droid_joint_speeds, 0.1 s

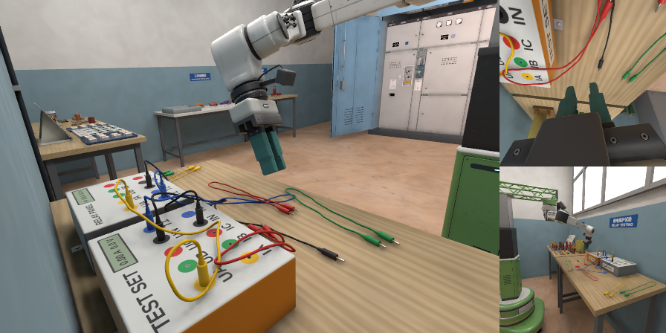R joints 83 84 -106 122 98 -66 100, 708 -132 181, -3 42 -91, -91 -38 -14, 22. Torso joints 575. Base. Camera 999 238 335, -52 -80 -31, -83 56 -6

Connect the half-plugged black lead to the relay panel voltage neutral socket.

[0.21, -0.51, -0.12, -0.57, 0.73, -0.22, -0.50, 0.77, 0.000, 0.000, 0.000, 0.00]
